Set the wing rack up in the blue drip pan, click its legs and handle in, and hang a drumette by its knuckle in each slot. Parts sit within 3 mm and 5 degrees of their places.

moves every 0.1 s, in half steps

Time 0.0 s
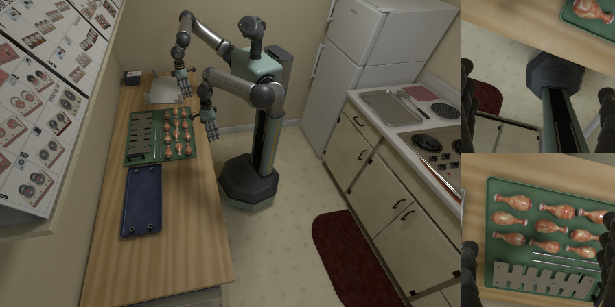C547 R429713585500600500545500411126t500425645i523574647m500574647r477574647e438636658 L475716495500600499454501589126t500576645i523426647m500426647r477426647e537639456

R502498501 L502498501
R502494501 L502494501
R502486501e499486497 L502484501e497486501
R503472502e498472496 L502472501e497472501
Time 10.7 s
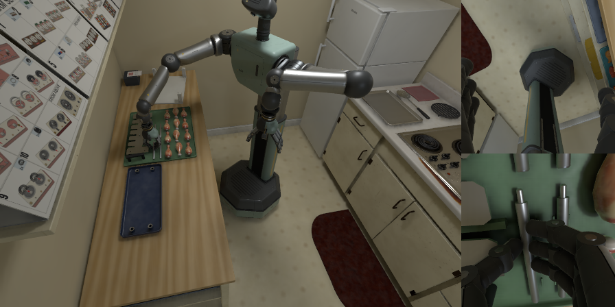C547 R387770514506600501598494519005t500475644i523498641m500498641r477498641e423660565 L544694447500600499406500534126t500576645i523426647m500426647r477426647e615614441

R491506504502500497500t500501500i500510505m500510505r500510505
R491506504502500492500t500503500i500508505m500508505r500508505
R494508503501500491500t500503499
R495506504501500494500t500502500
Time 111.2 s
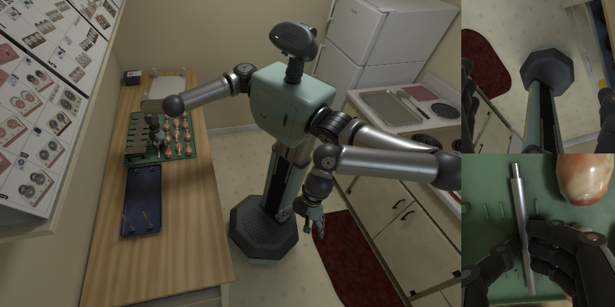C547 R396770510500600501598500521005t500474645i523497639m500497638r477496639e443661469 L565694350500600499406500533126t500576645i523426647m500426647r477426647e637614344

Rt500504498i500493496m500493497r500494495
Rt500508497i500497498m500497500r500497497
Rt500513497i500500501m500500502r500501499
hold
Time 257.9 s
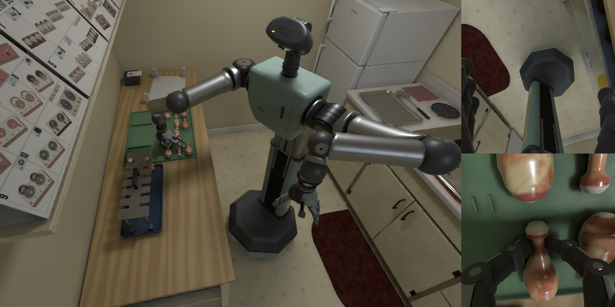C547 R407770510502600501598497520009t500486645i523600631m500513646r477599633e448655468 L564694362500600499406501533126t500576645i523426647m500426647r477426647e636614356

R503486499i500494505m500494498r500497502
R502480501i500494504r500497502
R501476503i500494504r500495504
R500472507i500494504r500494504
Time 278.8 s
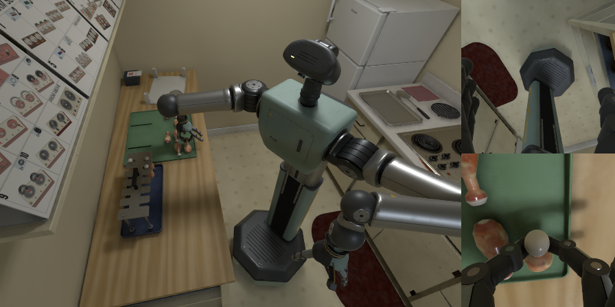C547 R437760519503600501598497520008t500485644i523590639m500511646r477590639e442650456 L573694314500600499406501533126t500576645i523426647m500426647r477426647e645613308

R507476479503498502500i500501500
R510482467512498502500t500502500m500496499
R512486459519500504500
R513490457521502503500
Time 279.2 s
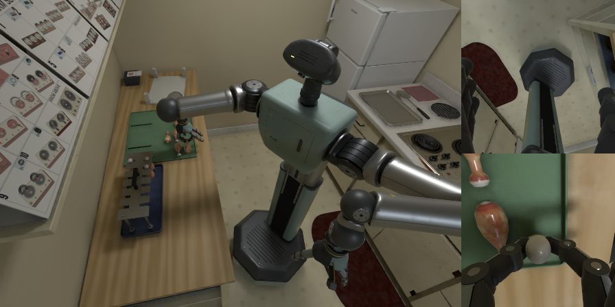C547 R438756513501600509598498520008t500485645i523591638m500511646r477591639e445648443 L573694314500600499406501533126t500576645i523426647m500426647r477426647e645613308

R514494460521500503500
R512498468519500504500t500503499i500501499m500496498
R509502480512500502500
R505502491
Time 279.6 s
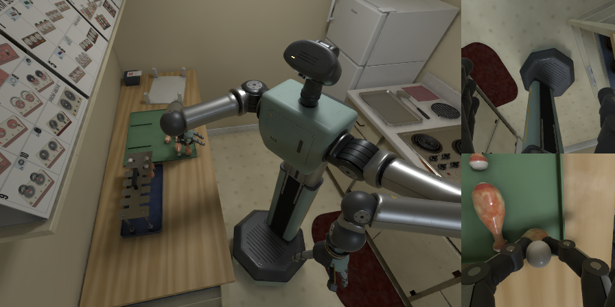C547 R440755505498598522598498520007t500486645i523591638m500511646r477591639e452649426 L573694313500600499406501533126t500576645i523426647m500426647r477426647e645613308

Rt500503499i500499500m500496499
hold
hold
R500500500503500499500
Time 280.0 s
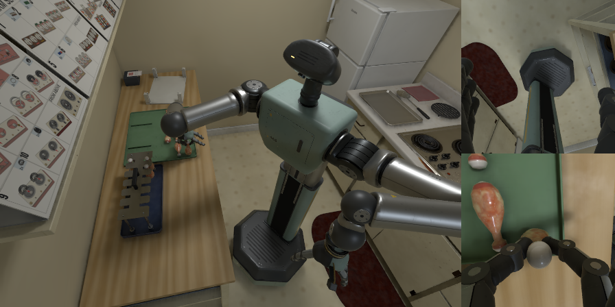C547 R440755505498597522598497520007t500486645i523590638m500511646r477591639e452649426 L573694313500600499406501533126t500576645i523426647m500426647r477426647e645614308

R498500496506500497500
R497500494510500494500
R496500491514500492500
R498500492513500494500
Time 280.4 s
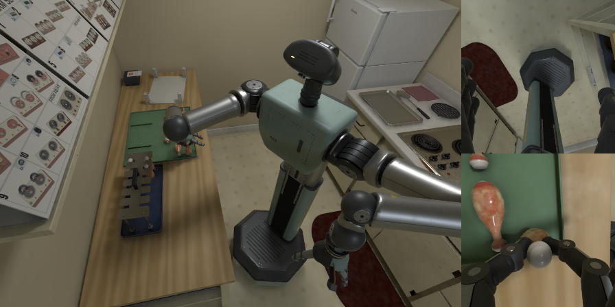C547 R439755503502596529598492519007t500486645i523590638m500511646r477591639e456651420 L573694313500600499406501533126t500576645i523426647m500426647r477426647e645614308

R498500496509500496500
hold
hold
R501500503
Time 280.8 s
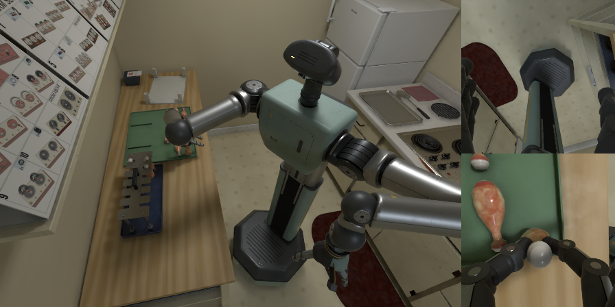C547 R438755502504594533598490519007t500486645i523590638m500511646r477591639e457652418 L573694313500600499406501533126t500576645i523426647m500426647r477426647e645614308

hold
Rt500502500m500497499r500504497
Rt500501500m500499500r500501499
Rt500499500m500501500r500501500
hold
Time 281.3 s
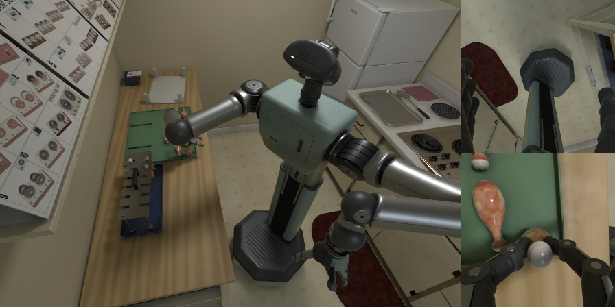C547 R438755502504594533598490519009t500485645i523590638m500512646r477590639e457652418 L573694313500600499406501533126t500576645i523426647m500426647r477426647e645614308

Rt500499500m500501500r500501499
Rt500498500m500501500
Rt500496500m500503500
Rt500493500i500505497m500507500r500504498
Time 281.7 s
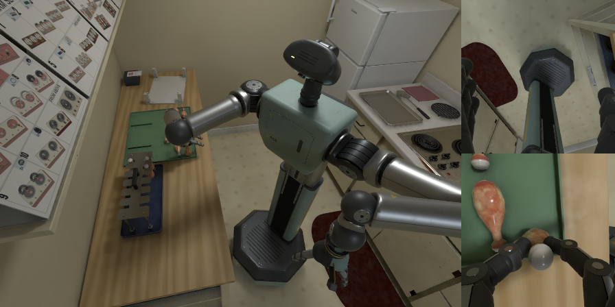C547 R438755502504594533598490519013t500483645i523590638m500514646r477591638e457652418 L573694313500600499406501533126t500576645i523426647m500426647r477426647e645614308

Rt500490500i500508495m500511500r500508494
Rt500488500i500508494m500513500r500509493
Rt500488500i500507494m500513500r500505496
Ri500505496r500504497
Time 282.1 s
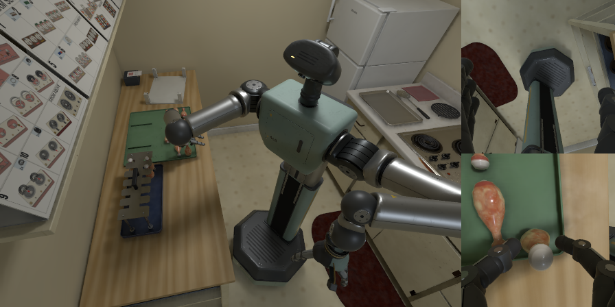C547 R438755502504594533598490519039t500471645i523599632m500528646r477599632e457652418 L573694313500600499406501533126t500576645i523426647m500426647r477426647e645614308

Ri500504497r500504496
hold
Rr500504496
hold
R502500501500502500500r500504496
R502500501499514502500
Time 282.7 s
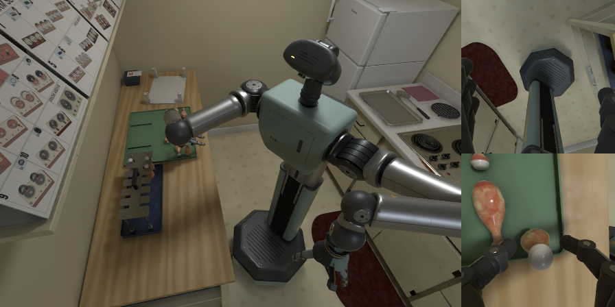C547 R438755502504594533598490518046t500467645i523602629m500531646r477599632e457652418 L573694313500600499406501533126t500576645i523426647m500426647r477426647e645614308

R501498503495528504500
R501496503491552511500e473462540
R499496502488574516500
R499494502487586518500
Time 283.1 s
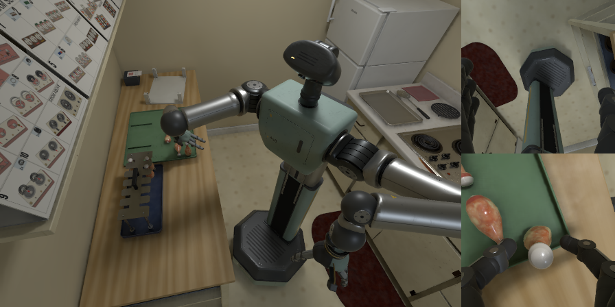C547 R439755503507596525598497482046t500467645i523602629m500531646r477599633e452645426 L573694313500600499406501533126t500576645i523426647m500426647r477426647e645614308

R499492502487590518500
R502490501486590517500
R503488499486590517500
R503486499487588518500e487446564
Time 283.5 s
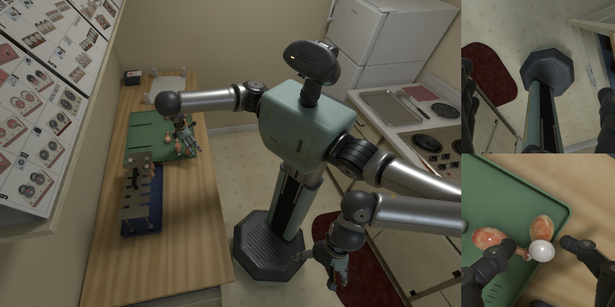C547 R438753503506599509564503423046t500467645i523602629m500531646r477599633e447634440 L573694313500600499406501533126t500576645i523426647m500426647r477426647e645614308

R502486501488580516500e491452560
R502490501491562511500e496464544
R502494501493538508500e498480527
R502496501497518505500
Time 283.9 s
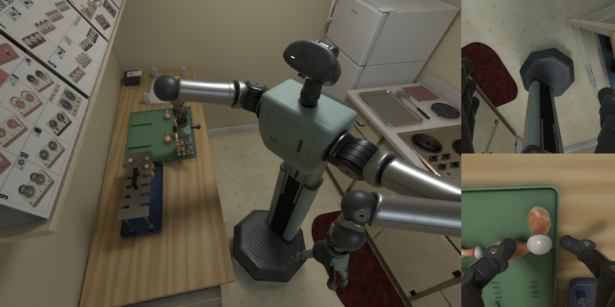C547 R438751503499600501522501403046t500467645i523602629m500531646r477599633e446626451 L573694314500600499405501533126t500576645i523426647m500426647r477426647e645614308

hold
hold
hold
R504498500t500502500m500499500
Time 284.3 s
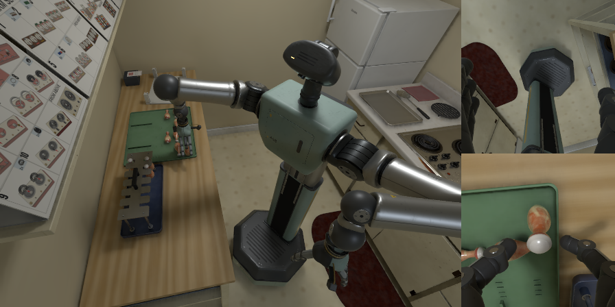C547 R438751503498600501520501402046t500467645i523602629m500531646r477599633e446626451 L573694313500600499406501533126t500576645i523426647m500426647r477426647e645614308

R507498500499500497500t500505500m500495500
R507498500t500509500m500492500
R505500499t500511500m500489500
R505500499r500504497
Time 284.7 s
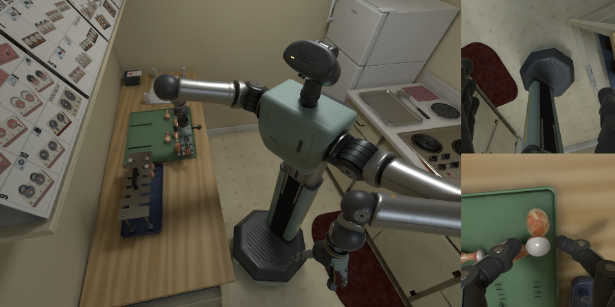C547 R440751502499600500520501402032t500474645i523602629m500524646r477599633e446626451 L573694313500600499406501533126t500576645i523426647m500426647r477426647e645614308

Rt500504499i500499501m500495499r500503497
R502498501t500501500i500500499m500499500r500503497
Rt500504500m500497500r500502498
Rt500502500i500501499m500498500
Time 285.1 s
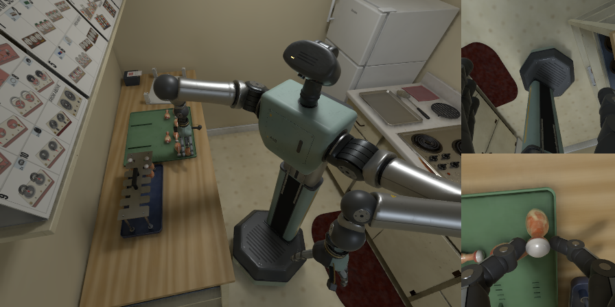C547 R440751502499600500520501402023t500479645i523601630m500519646r477602630e446626450 L573694313500600499406501533126t500576645i523426647m500426647r477426647e645614308

Rt500505499i500499502m500493498r500498502
Rt500508497i500497503m500488496r500494505
Ri500494505m500488496
Rt500509497i500491507m500488496r500494505
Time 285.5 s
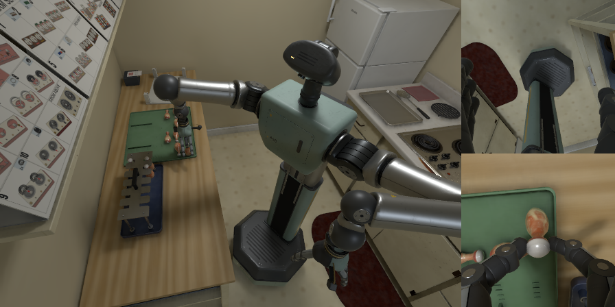C547 R440751502499600500520501402019t500481644i523597634m500517646r477598633e446626450 L573694313500600499406501533126t500576645i523426647m500426647r477426647e645614308

Ri500493505r500494505
R502496501i500496503r500493505
R502482501r500493505
R501464498
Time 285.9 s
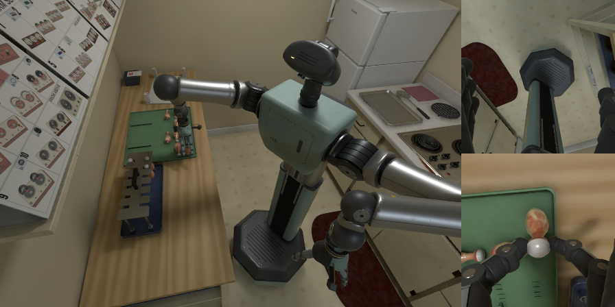C547 R440749502499600500520501402018t500481644i523588641m500517646r477590639e446625450 L573694313500600499406501533126t500576645i523426647m500426647r477426647e645614308

R497446482i500501499r500495503
R494438462500498500500
R486452432500496500500
R479478407500496500500r500497502
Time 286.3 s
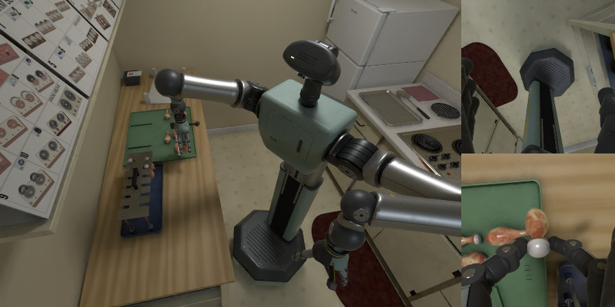C547 R438738494499600500522501402018t500481644i523586642m500517646r477586642e451616441 L573694314500600499406501533126t500576645i523426647m500426647r477426647e645614308

R475490396500496500500
R474492393499496497500
R475492398499496497500r500500499
R476492397500494500500
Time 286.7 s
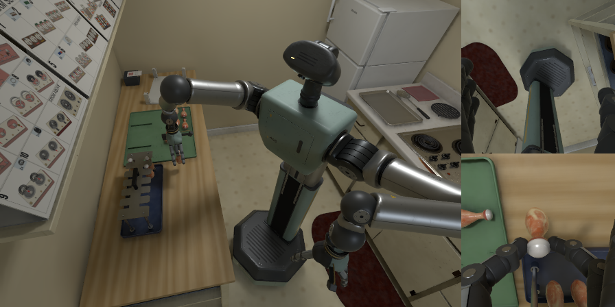C547 R431736470500600500524500403018t500481644i523585643m500517646r477583643e460612425 L573694313500600499406501533126t500576645i523426647m500426647r477426647e645614308

R475492398499494502500r500500499
R475490398498494499500r500496502e537488459
R474490397498496499500r500494503e538500455
R476492405498496499500e536516449
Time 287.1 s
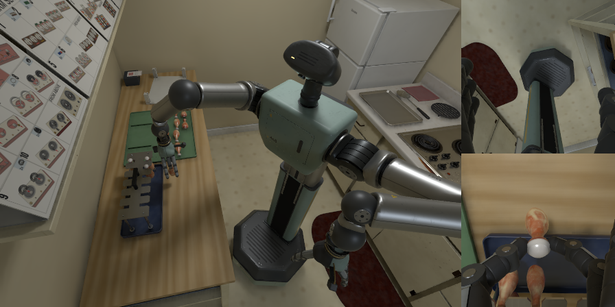C547 R426734447500600500528500404018t500481644i523585643m500517646r477581644e469611414 L573694313500600499406501533126t500576645i523426647m500426647r477426647e645614308

R482496427e525514464
R489496455e513504485
R495498481499498502500e506500494
R499498497
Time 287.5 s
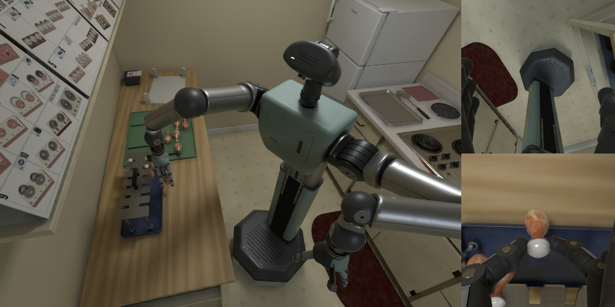C547 R423734435500600500530500405018t500481644i523585643m500517646r477578645e473613409 L573694313500600499406501533126t500576645i523426647m500426647r477426647e645614308

hold
hold
R486498501
R469496498497500501500
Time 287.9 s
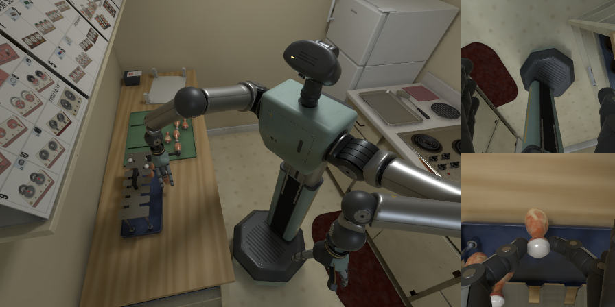C547 R422734435499600500530500405018t500481644i523585643m500517646r477578645e473613410 L573694313500600499406500533126t500576645i523426647m500426647r477426647e645614308

R454494496496502500500e477520512
R442494497495502501500e471528514
R438494495495500501500
R443494495
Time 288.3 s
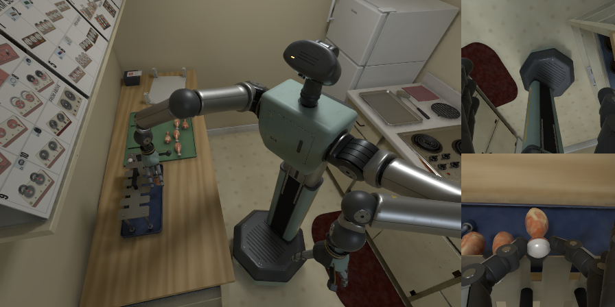C547 R410732434499600497530497405018t500481644i523585643m500517646r477578645e467616413 L573694313500600499406500533126t500576645i523426647m500426647r477426647e645614308

R452496495497500501500
R463498497
R474500497
R480504498
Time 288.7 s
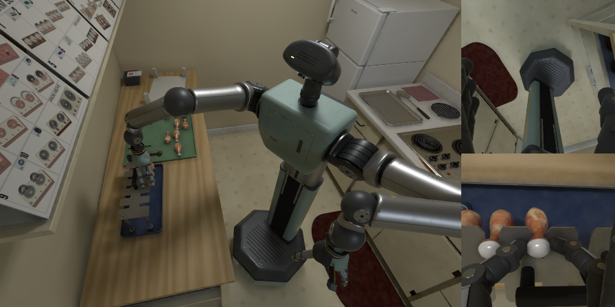C547 R401732432499600496530496405018t500481644i523585643m500517646r477578645e462619418 L573694313500600499406501533126t500576645i523426647m500426647r477426647e645614308

hold
R497500501
R500500500
hold
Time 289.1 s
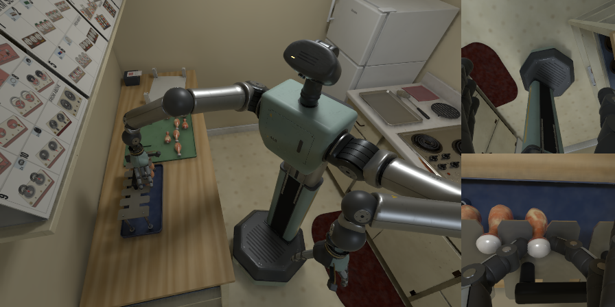C547 R400733432499600496530496405018t500482644i523585643m500517646r477578645e462619419 L573694313500600499406500533126t500576645i523426647m500426647r477426647e645614308

hold
R503500502
hold
R503500502
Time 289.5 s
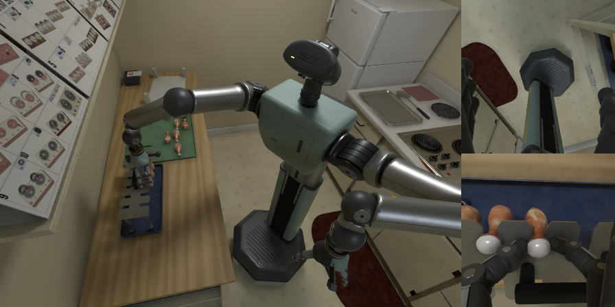C547 R400733432499600496530496405018t500482644i523585643m500517646r477578645e462619418 L573694313500600499406501533126t500576645i523426647m500426647r477426647e645614308

hold
hold
hold
Rt500503499i500502499m500493498
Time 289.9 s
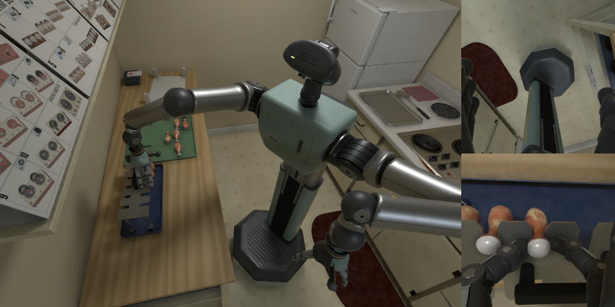C547 R400733432499600496530496405018t500482644i523585643m500517646r477578645e462619418 L573694313500600499406501533126t500576645i523426647m500426647r477426647e645614308

Rt500499500i500501500m500499500
Rm500501500
Rt500499500
Rt500499500i500499500m500500499
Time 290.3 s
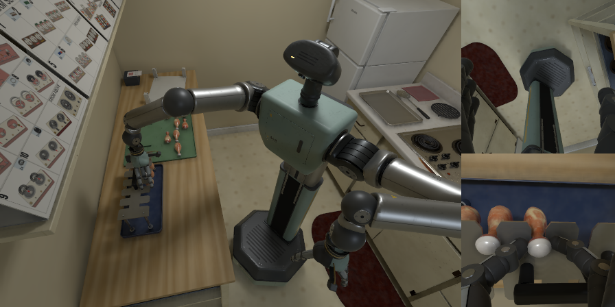C547 R400733432499600496530496405021t500481644i523585642m500520647r477578645e462619418 L573694313500600499406501533126t500576645i523426647m500426647r477426647e645614308

Rt500498500i500500501m500501499r500502499
Rt500493500i500502499m500504499r500504498
Rt500491501i500510493m500506500r500513493
Rt500491501i500507495r500516491
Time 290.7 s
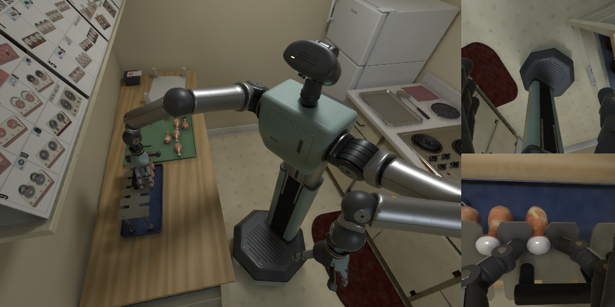C547 R400733432499600496530496405030t500476644i523589640m500524646r477586641e462619418 L573694313500600499406501533126t500576645i523426647m500426647r477426647e645614308

Rt500492501i500512491m500502501r500516490
R501492503t500493501i500509493r500512491
R501478503t500494501
R505468519498490499500t500500501r500504496
